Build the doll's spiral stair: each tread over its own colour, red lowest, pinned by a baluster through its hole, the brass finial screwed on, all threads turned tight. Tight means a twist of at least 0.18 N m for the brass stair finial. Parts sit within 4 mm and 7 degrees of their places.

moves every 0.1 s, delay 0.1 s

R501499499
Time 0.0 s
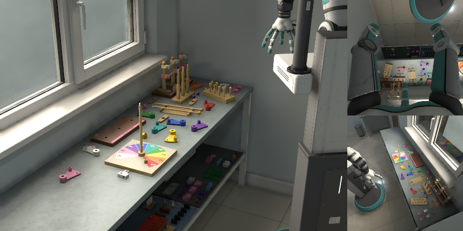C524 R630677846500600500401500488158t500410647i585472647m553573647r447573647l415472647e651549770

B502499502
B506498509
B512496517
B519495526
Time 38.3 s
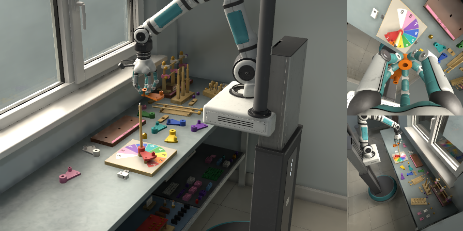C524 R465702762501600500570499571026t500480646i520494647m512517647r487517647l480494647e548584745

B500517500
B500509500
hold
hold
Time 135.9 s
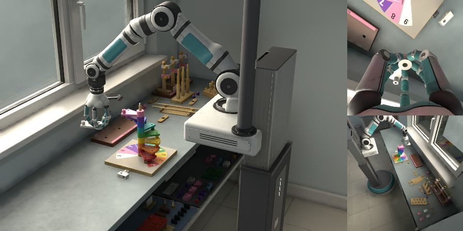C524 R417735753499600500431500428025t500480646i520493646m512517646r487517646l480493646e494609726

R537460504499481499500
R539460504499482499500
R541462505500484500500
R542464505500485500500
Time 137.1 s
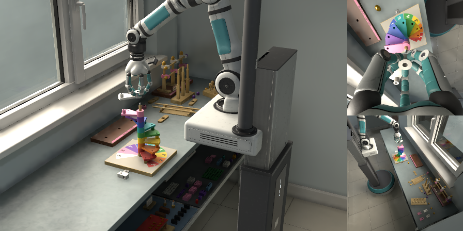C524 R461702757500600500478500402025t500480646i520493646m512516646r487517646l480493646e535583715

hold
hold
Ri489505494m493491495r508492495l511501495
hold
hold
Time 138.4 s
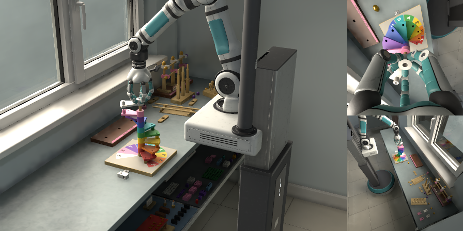C524 R461711757499600502480501402025t500480646i520494646m512517646r487517646l480493646e531585717

R501511500
R501513500
R501512500
R501509500
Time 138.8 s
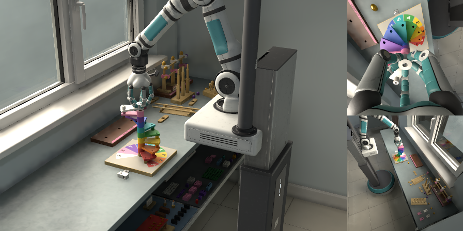C524 R461716757500600501480501402025t500480646i520494646m512517646r487517646l480493646e528586719

R501504500
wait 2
Rt500506497i492504496m495494496r506494496l508501496
Rt500502499i497501499m498498499r502498499l503500499
Rt500499500i501500500m500501500r500501500l499500500
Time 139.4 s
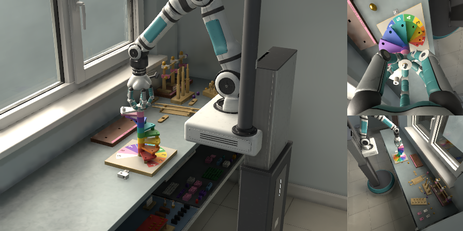C524 R461717757500600501480501402028t500479646i522493647m513518646r487518646l479493646e527586719

hold
Rt500499500m500501500r500501500l499500500
Ri501500500m501501500r499501500l499499500
Rt500497500i503499500m502502500r498502500l497499500
R501498501t500496500i504499500m502503500r497504500l497499500
R501492501
R502485501t500498500m501502500r499502500
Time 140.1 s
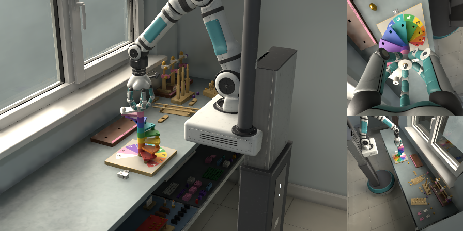C524 R461717757500600501480501402035t500475646i525492647m515520646r485521646l476492646e528586719

R505475504499501500500t500499500l499500500
R510469509499503500500t500499500m501501500l499500500
R519479521499507500500t500499500
R528495532499511500500l499500500
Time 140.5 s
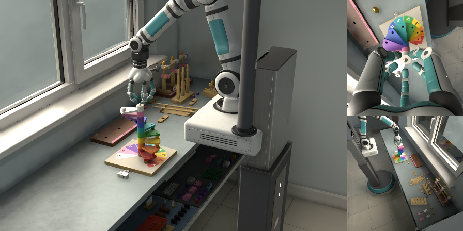C524 R464707760500600500476500403038t500473646i526492647m516522646r484522646l475492646e535584717

R532508537500512500500
R532516537500512499500
R530522534500512499500
R529524533501511500500
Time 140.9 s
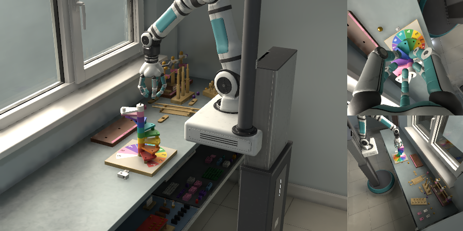C524 R477711776500600499459499409038t500473646i526492647m516522646r484522646l474492646e535585723

R529526532501511500500
R529526532501511500500
R529525533501510500500
R529523532500510500500
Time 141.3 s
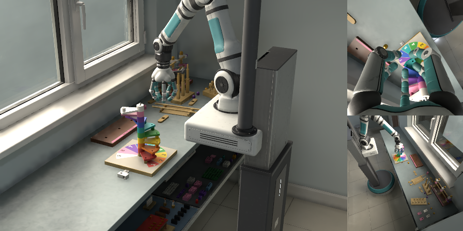C524 R489723790500600500444500417038t500473646i526492647m516522646r484522646l474492646e533589734

R528519531500510500500
R526515529501509499500
R522510524501507499500
R517505519501506500500
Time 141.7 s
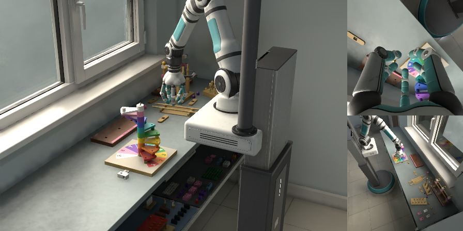C524 R501731803500600499433500426038t500473646i526492647m516522646r484522646l474492646e534593744

R512501513501504500500
R508500507501502500500
R504500502500501500500
hold
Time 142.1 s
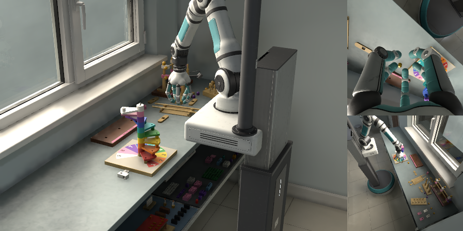C524 R505732809500600500430500429038t500473646i526492647m516522646r484522646l474492646e535594747

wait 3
R500499499
hold
R500499499
hold
hold
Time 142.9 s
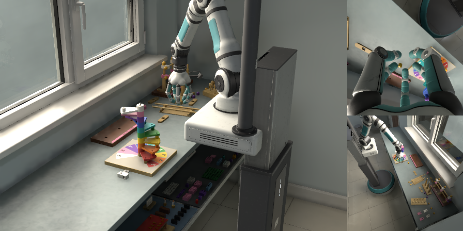C524 R505732808500600500429500429038t500473646i526492647m516522646r484522646l474492646e535594747

R501499499
B500495500
B500487500
B500477500
B500467500
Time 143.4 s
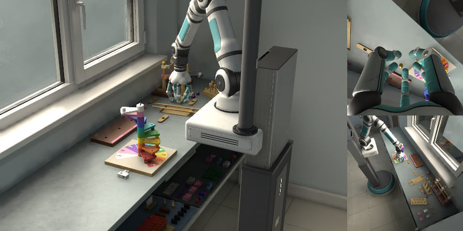C524 R507732812500600500429500429038t500473646i526492647m516522646r484522646l474492646e537594751

B500458501
B500452501
B500446501
B501441500
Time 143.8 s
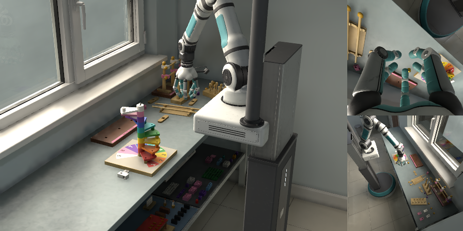C524 R515732828500600500429500429038t500473646i526492647m516522646r484522646l474492646e544594764

B501436501
B500434501
B500433501
B500433500
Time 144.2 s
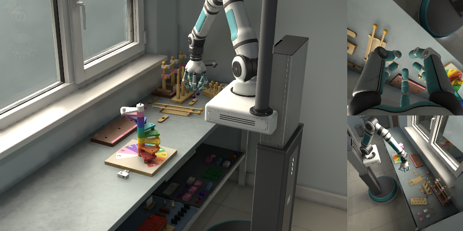C524 R529732857500600500430500429038t500473646i526492647m516522646r484522646l474492646e559594795

B500435501
B500438501
B501442501
B501448500
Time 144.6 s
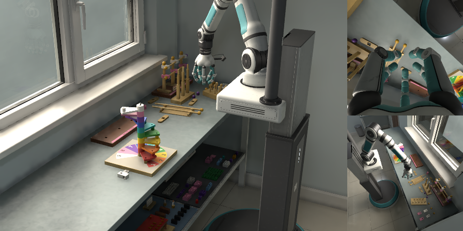C524 R542732881500600500430500429038t500473646i526492647m516522646r484522646l474492646e572594820

B500455500
B500463500
B500471501
B500480500
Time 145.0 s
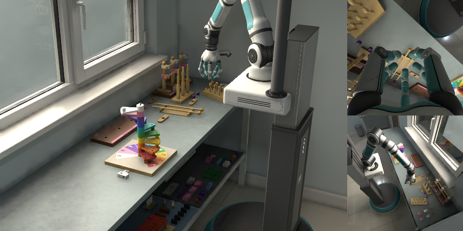C524 R549732896500600499430499429038t500473646i526492647m516522646r484522646l474492646e579594835

B500489500
hold
hold
hold
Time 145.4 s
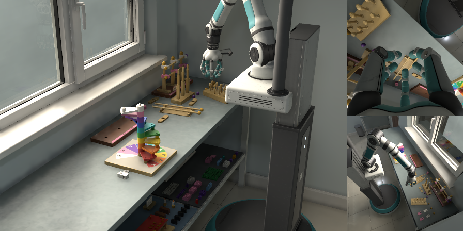C524 R550732898500600500430500429038t500473646i526492647m516522646r484522646l474492646e580594837

hold
hold
R506502505500502500500
R511504511500504500500
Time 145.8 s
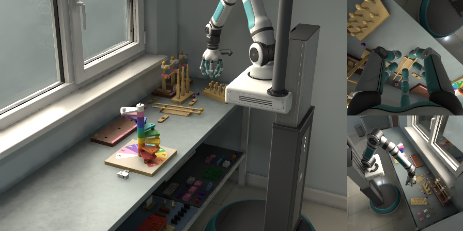C524 R551733899500600500429500429038t500473646i526492647m516522646r484522646l474492646e580594838

R519508520500507500500
R525511527500510500500
R530514532500512500500
R532516534501512500500
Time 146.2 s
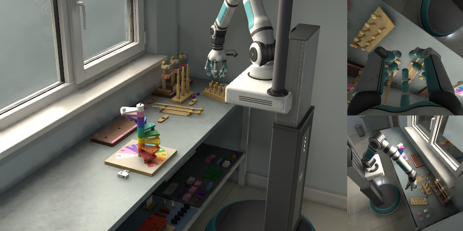C524 R561737911500600499420499440038t500473646i526492647m516522646r484522646l474492646e583599846

R533518535501512500500
R532519534501512500500
R529520531501511500500
R525521526500509500500
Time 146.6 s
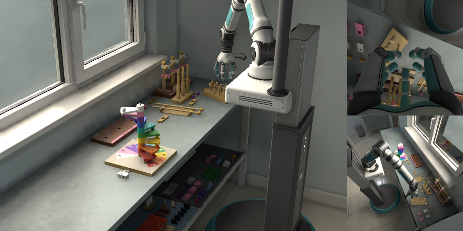C524 R574746926499600500411499455038t500473646i526492647m516522646r484522646l474492646e588609858

R519521519500506499500
R513520512501504499500
R506514506
R502508502
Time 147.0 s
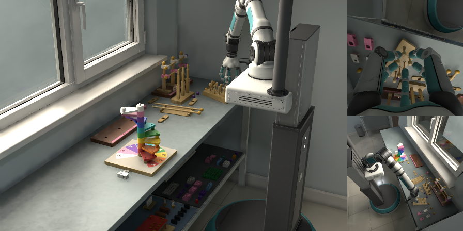C524 R580755932500600499408500461038t500473646i526492647m516522646r484522646l474492646e591616865

R501503499
hold
R500499499
R500499499
hold
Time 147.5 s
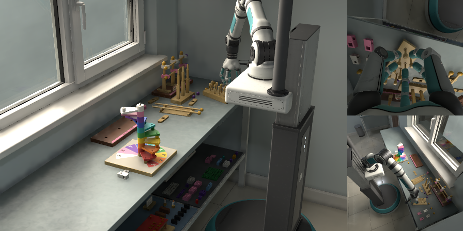C524 R580756933500600500408500461038t500473646i526492647m516522646r484522646l474492646e590617866

hold
hold
R500499498
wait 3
R500502498t500503500i497501500m498498500r501498500l502501500
R500507498t500504500i495501500m497496500r502497500l504501500
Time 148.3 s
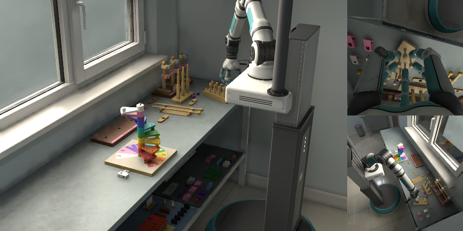C524 R580756932500600500408500461038t500473646i526492647m516522646r484522646l474492646e590617866

R501512498t500504500
R501515499t500504500i495501500m497496500r502497500l504501500
R501513499t500504500i495502500m497496500r502497500l504501500
R500509499t500504500i495502500m497496500r502497500l504501500
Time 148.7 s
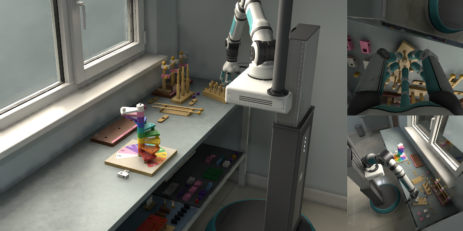C524 R580762932500600500408500461029t500478646i521493647m513518647r486519646l478493646e590621868

R500504499t500504500i495502500m497496500r502497500l504501500
Rt500504500i495502500m497496500r502497500l504501500
Rt500504500i494502499m497496499r502497500l504502500
Rt500504500i494502499m497496499r502496500l504502500
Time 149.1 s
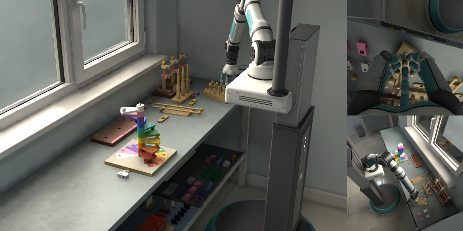C524 R580764932500600500408500461019t500483646i515495647m510513647r489516646l483494646e590622869

Rt500504500i495502500m497496500r503496500l504502500
R500497499t500504500i495501500r503496500l505501500
R500491499t500505500i500500499r503496500l500499500
R500483497t500502499i496501498m498497498r502498499l504501498
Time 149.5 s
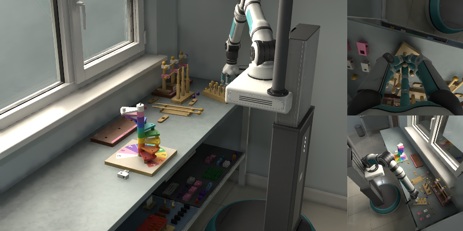C524 R580763932500600500408500461012t500487647i511497648m507511648r491512647l485496648e590621868

R499474491t500504497i491503495m495493495r504494496l508503495
R497469482500499501500t500507494i487504492m493489492r507491492l513504492
R491469469500497501500t500509495i487505492m492489492r507490492l513505492
R486472459500496500500r507491493
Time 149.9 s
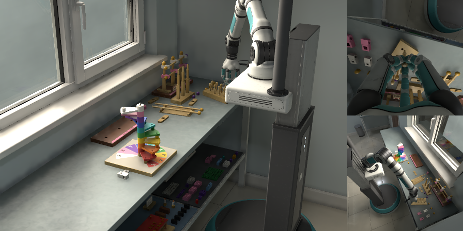C524 R579752927499600500408499460009t500488646i510497646m507509646r492511646l486496646e590610860

R483477454500495500500t500508496m493490493l512504493
R481482452500494500500
R479485452499494500500
R478486452499494500500
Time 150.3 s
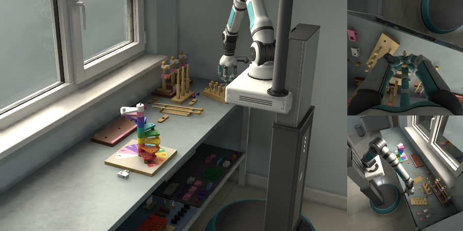C524 R571743907500600501412500453009t500488646i510497646m506510646r492511646l486496646e587598846

R478488452499498500500
R478489452500503500500
R477490452500505500500
R477491451500506501500
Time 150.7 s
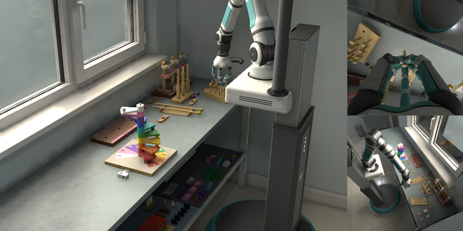C524 R561738886500600501412501452009t500488646i510497646m506510646r492511646l486496646e584590832

R477491452500507501500
R477491452499507501500
R476492452499507501500
R476493453500507501500m494489493
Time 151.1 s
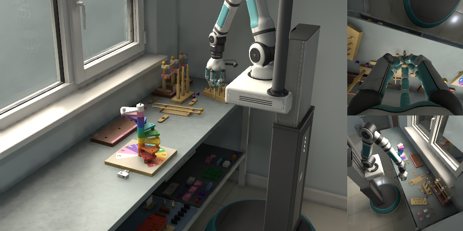C524 R551735865500600501408500461009t500488646i510497646m506510646r492511646l486496646e583585818

R476493453500507500500
R476493453499507500500
R475493453499507501500
R475493453500507501500
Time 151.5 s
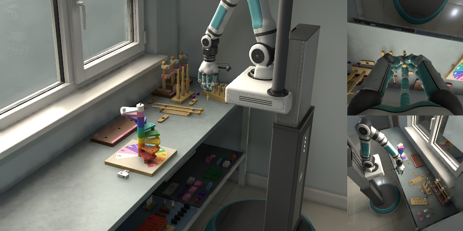C524 R540732844500600502404501471009t500488646i510497646m506510646r492511646l486496646e583583808

R475493453500507501500
R475493453499507501500
R474493453499507501500
R473494453499507501500
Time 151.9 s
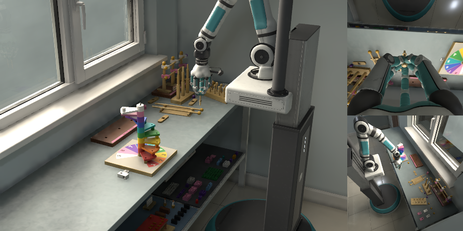C524 R529729823500600503402500482009t500488646i510497646m507510646r492511646l486496646e583582800

R473494453499507501500
R474494454499507501500
R474494454499507501500
R473494454499507501500
